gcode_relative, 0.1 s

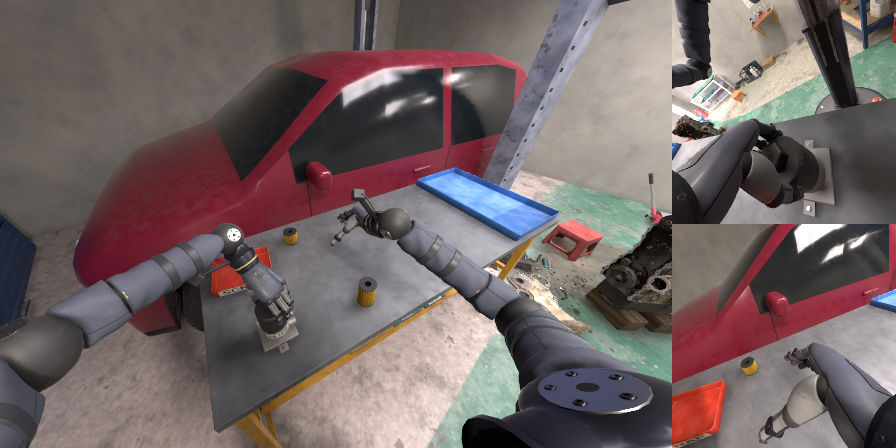R 623 -229 221, 39 60 -70, 84 -54 0, 96, tips 15 -12 123, 21 106 124, 4 106 125, -13 107 122, -28 104 102. L 501 15 107, 0 1 -100, 80 60 1, 69, tips 16 -7 125, 21 -91 126, 4 -92 125, -13 -85 121, -27 -84 111. Base. Camera 131 -31 656, 73 -29 -62, -36 -93 0

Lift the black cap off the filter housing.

T2 G91 G1 X-0.3 Y-0.2 Z-0.4 A-0.1 B-0.2 C11.5 S53.9
T2 M100 (thumb) -0.3 2.2 1.0
T2 M100 (index) 0.2 -1.0 0.0
